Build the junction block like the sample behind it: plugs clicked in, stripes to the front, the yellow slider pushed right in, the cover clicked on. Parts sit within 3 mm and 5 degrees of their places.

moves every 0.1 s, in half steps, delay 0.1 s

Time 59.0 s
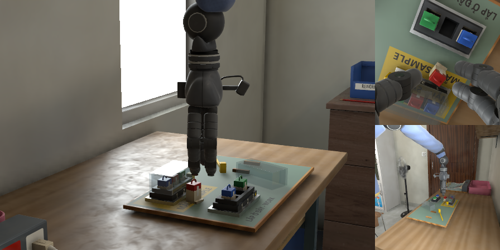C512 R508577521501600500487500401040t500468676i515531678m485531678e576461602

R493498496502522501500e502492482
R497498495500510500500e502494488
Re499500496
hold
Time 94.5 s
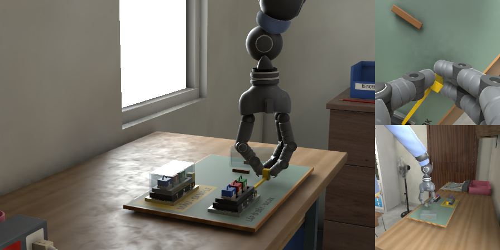C512 R543589553503600495600497508001t500486676i515505676m485514678e594439629

hold
hold
hold
R497498489
R492498479e491502482
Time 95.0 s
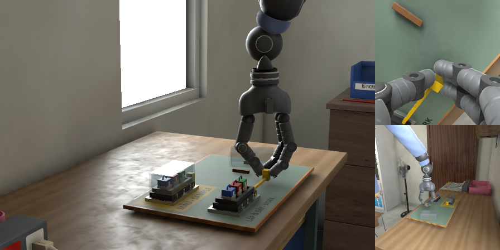C512 R543589552503600495600497508001t500486676i515505676m485514678e594439629

R484498464e484506470
R478496451e479510460
R474498442e477514455
R473498439499500502500e477514453
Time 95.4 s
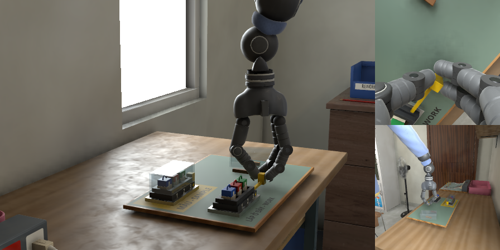C512 R539589544504600495600497508001t500486676i515505676m485514678e591440623

R476498444e478514455
R480496452e483512461
R485498462
R489498474
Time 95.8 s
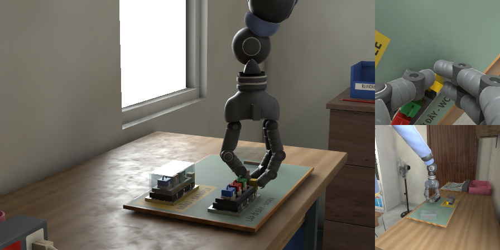C512 R533589533503600495600497508001t500486676i515505676m485514678e587442613

R495498484
R499498491
hold
hold
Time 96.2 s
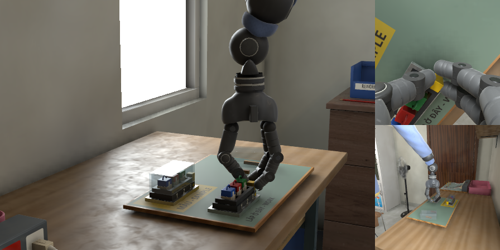C512 R532589531503600495600498508001t500486676i515505676m485514678e586443610

hold
Rt500504499m500493497
R501498496t500501500m500497499
Rt500499500i500501500m500501500
Rt500497500i500503500m500502500
Rt500496500i500504500m500503500
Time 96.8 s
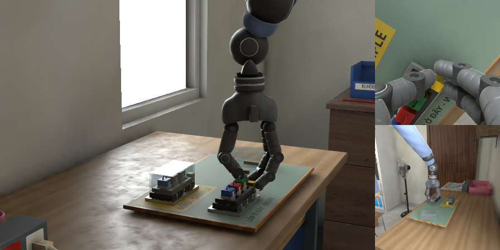C512 R532589531503600495600498508002t500486676i515505676m485516678e586443610

Rt500495500i500504500
hold
Rt500494501
Rm500499499
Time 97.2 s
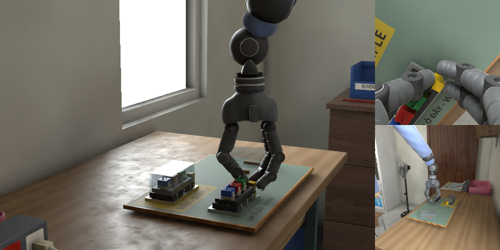C512 R532589531503600495600498508006t500485675i515509676m485519678e586443610

R501494496t500494502m500499500
R501490498t500493502m500499500
R501482503499504502500
R505474512501510504500t500491502i500509501m500503500
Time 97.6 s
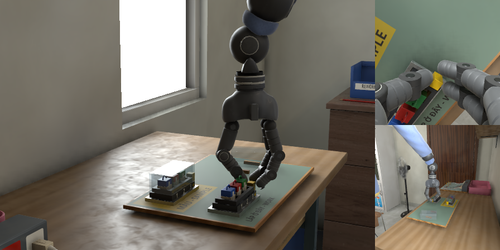C512 R532588531503600495600498508010t500481676i515509676m485518678e586442610

R511470525499522510500t500485501i500518502m500512500
R516472536500534515500t500481500i500527502m500520500
R520478548498548520500t500477499i500530501m500526500e529486568
R524486556497556524500t500485499e531488568
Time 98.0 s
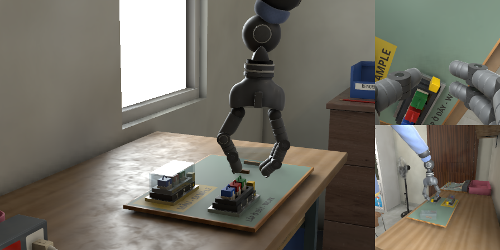C512 R534583537493600495599506489043t500464677i515529678m485531678e590439618

R528492563495562528500e530494570
R528496563493564527500i500505500e528498565
R528496563489564528500t500499500e526502563
R526496565485562529500i500501500e527504561
